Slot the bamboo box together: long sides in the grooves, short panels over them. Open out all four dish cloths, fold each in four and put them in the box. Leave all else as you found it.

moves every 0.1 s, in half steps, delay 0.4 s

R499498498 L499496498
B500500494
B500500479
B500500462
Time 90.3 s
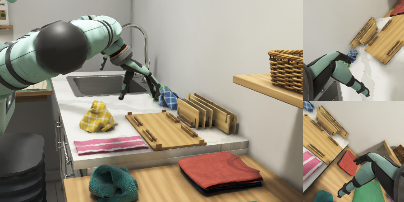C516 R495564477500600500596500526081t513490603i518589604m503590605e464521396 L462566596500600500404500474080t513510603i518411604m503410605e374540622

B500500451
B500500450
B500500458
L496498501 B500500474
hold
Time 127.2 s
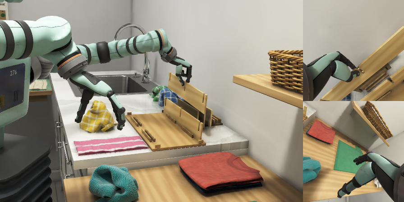C516 R476564421500600500598500479081t513490603i518589604m503590605e411521364 L531573563511599503408511463000t513466603i514454604m506462553e448548600

L433514459
L435518460
L437518460
L437518460
L440518462
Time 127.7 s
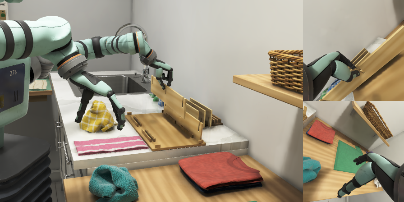C516 R476564421500600500598500479081t513490603i518589604m503590605e411521364 L513575552511599503408512464000t513466603i514454604m506462553e443544603

L448520466
L464524479
L482526491
L493528496
L496528499
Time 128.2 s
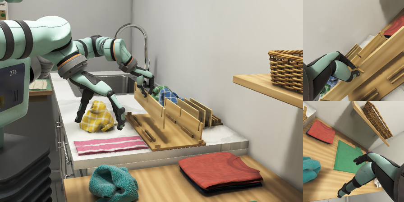C516 R476564421500600500598500479081t513490603i518589604m503590605e411521364 L497581542511599503408511464000t513466603i514454604m506462553e443544603

L498522499
L498514499
hold
L496500499
hold
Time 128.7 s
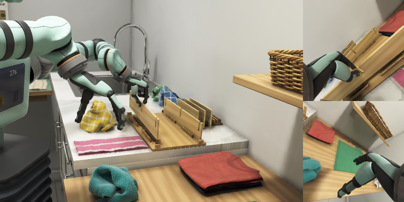C516 R476564421500600500598500479081t513490603i518589604m503590605e411521364 L495590541510599503408511463000t513466603i514454604m506462553e444547603

L498496499
hold
hold
hold
hold
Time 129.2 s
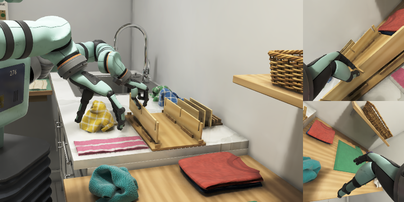C516 R476564421500600500598500479081t513490603i518589604m503590605e411521364 L495591541510599503408511463000t513466603i514454604m506462553e444548603

L500496500
hold
L498496499
hold
hold
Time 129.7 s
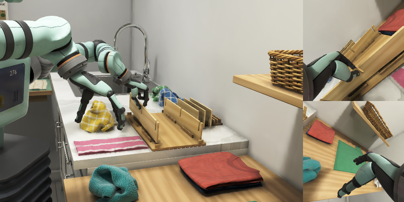C516 R476564421500600500598500479081t513490603i518589604m503590605e411521364 L495591541510599503408511463000t513466603i514454604m506462553e444548603

L496498499
L496500499
L496502499
L496502499498500499500
L496502499
L498502499
L498502499
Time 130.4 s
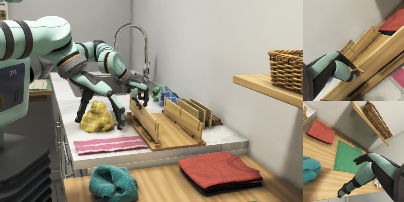C516 R476564421500600500598500479081t513490603i518589604m503590605e411521364 L495591541510599503408511463000t513466603i514454604m506462553e444549603

L498502499
hold
L496500499
L496500499
hold
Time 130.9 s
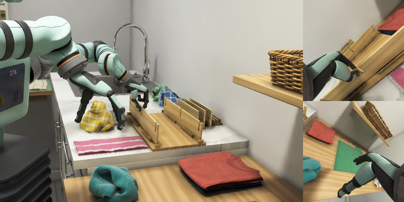C516 R476564421500600500598500479081t513490603i518589604m503590605e411521364 L495593541511599502408510463000t513466603i514454604m506462553e444549603

hold
L498498499
L498500499
L498500499498500499500
L498500501
L498502501498500499500
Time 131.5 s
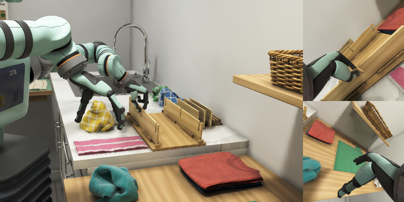C516 R476564421500600500598500479081t513490603i518589604m503590605e411521364 L495594541511599502408511463000t513466603i514454604m506462553e444550603

L498504499498500499500
L498504499
L498506499
L498506499
L499508498t506473485
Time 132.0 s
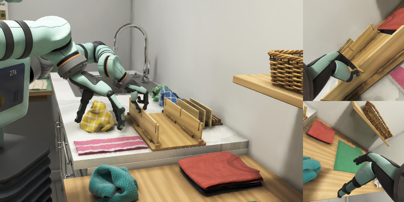C516 R476564421500600500598500479081t513490603i518589604m503590605e411521364 L495595541511599500408510463000t513466603i514454604m506462553e443550603

L499508498
L499508498
L497510497
L499512498
L499512498
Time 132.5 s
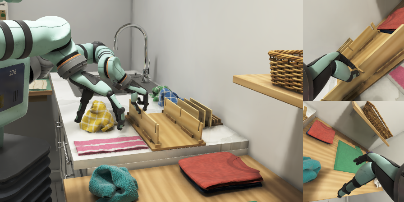C516 R476564421500600500598500479081t513490603i518589604m503590605e411521364 L495596541511599500408510463000t513466603i514454604m506462553e443551603

L498512499
L498512499
hold
hold
hold
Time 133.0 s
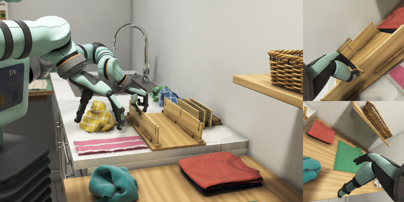C516 R476564421500600500598500479081t513490603i518589604m503590605e411521364 L494597541511599500408511463000t513466603i514454604m506462553e443551603

hold
L498508499
L498504499
L498502499
L498500499
L498496499
L498494499
L498492499
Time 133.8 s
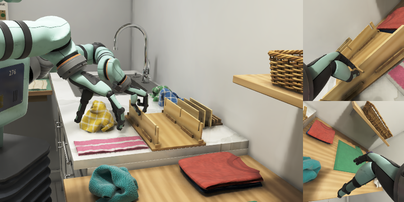C516 R476564421500600500598500479081t513490603i518589604m503590605e411521364 L494597541511599500408510463000t513466603i514454604m506462553e443551603

L496490499
L496490499
hold
hold
hold
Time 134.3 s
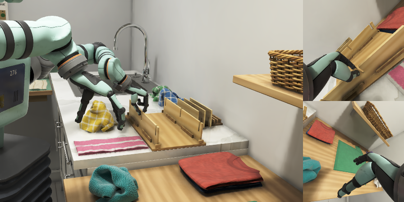C516 R476564421500600500598500479081t513490603i518589604m503590605e411521364 L495596541511599500408510463000t513466603i514454604m506462553e443551603

hold
L498496499
L498498499
L496500499
L496500499
hold
L498500499
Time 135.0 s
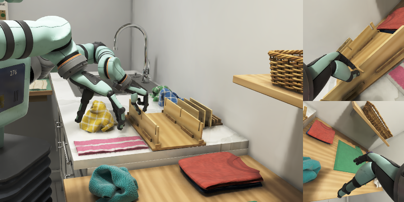C516 R476564421500600500598500479081t513490603i518589604m503590605e411521364 L495596541511599500408510463000t513466603i514454604m506462553e443551603

hold
hold
Lt502486494i503515493
Lt499500500i500501500
Lt500501500i500499500
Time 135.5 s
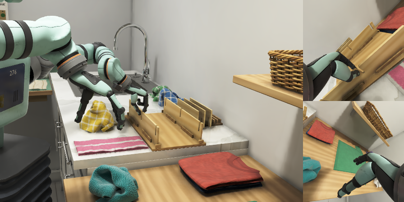C516 R476564421500600500598500479081t513490603i518589604m503590605e411521364 L494597541511599500408510463000t513466603i514454604m506462553e443551603

Lt501501500i500499500
Lt501501500i500498500
Lt501502500i500498500
Lt500511500i500490500m500501503
Lt499514501i499489501m500500504
Lt499511501m500501506
Lm500500505
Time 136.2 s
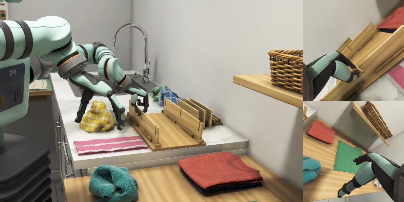C516 R476564421500600500598500479081t513490603i518589604m503590605e411521364 L495597541511599500408510463000t513469603i514451605m506462553e443551603

Lm500501504
Lm500500502
Lm500500502
hold
L498494499
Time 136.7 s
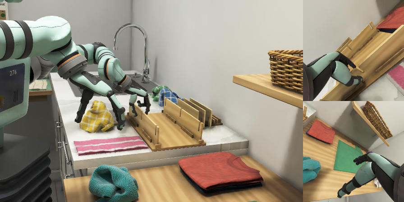C516 R476564421500600500598500479081t513490603i518589604m503590605e411521364 L495597541511599500408510463018t513482604i513440606m506463561e443551603

L498490499
L498482501
L498476501
L503468503499500502500
L514462510498502506500
L524456518500502508500
L529452523501502511500
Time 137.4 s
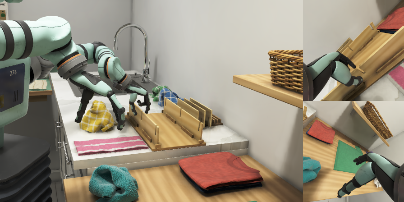C516 R476564421500600500598500479081t513490603i518589604m503590605e411521364 L495595541511599500408510463018t513482604i513440606m506463562e443549604

L529454523501502511500
L522464517500502508500
L514476510501502504500
hold
L498496499500500500500
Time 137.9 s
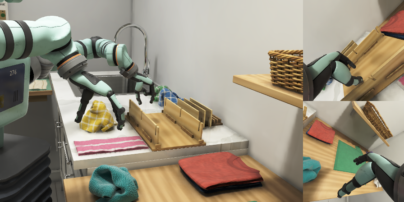C516 R476564421500600500598500479081t513490603i518589604m503590605e411521364 L500584546503600500407503465018t513482604i513440606m506463562e442543604

hold
hold
Li500498500m500500501
Lt500506501i501491501m499500509
Lt500516501i500481501m498489529
Lt500524500i504476499m498463540
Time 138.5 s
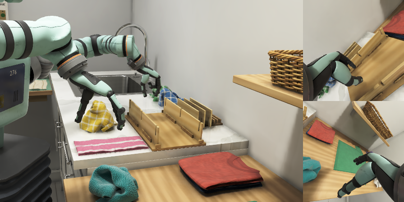C516 R476564421500600500598500479081t513490603i518589604m503590605e411521364 L503580547500600500406500465018t513482604i513440606m506463562e442542604

Lt500522498i503483498m498451532
Li504490498m500464514
Lm500480501
Lm500490499
hold
hold
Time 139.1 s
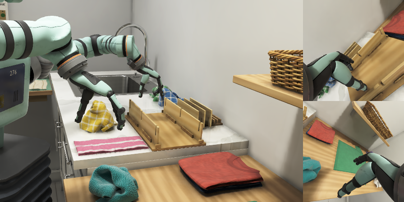C516 R476564421500600500598500479081t513490603i518589604m503590605e411521364 L503580547500600500406500465075t512507604i516414605m503425606e442542604

L508496507t500495501i500505500m500507499
L521498514t500490501i500511500m500512500
L534498520t500486501i500510500m500512500
L544498528t500488500i500506499m500512500
L547498531t500489500i500507499m500512500
